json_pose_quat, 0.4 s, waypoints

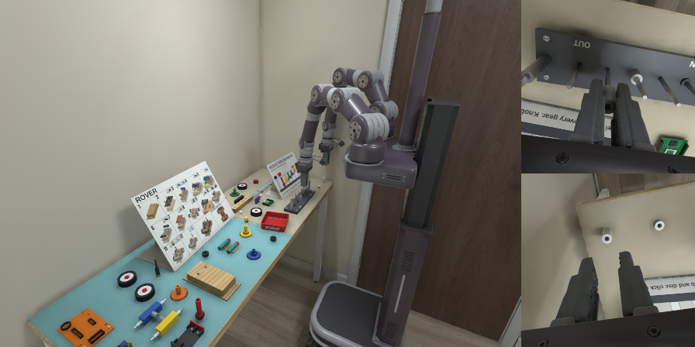R 342 -350 135, 0 0 -100, 0 100 0, 24. L 379 -93 93, 0 0 -100, 1 100 0, 13. Base. Camera -64 1141 684, 46 -80 -38, -87 -49 -1
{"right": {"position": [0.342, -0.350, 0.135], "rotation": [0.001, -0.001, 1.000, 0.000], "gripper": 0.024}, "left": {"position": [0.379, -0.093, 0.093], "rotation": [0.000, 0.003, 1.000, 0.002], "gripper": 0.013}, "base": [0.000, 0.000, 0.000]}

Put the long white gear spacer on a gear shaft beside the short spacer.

{"right": {"position": [0.337, -0.331, 0.132]}, "left": {"position": [0.378, -0.094, 0.075], "rotation": [0.001, 0.003, 1.000, 0.002], "gripper": 0.000}}
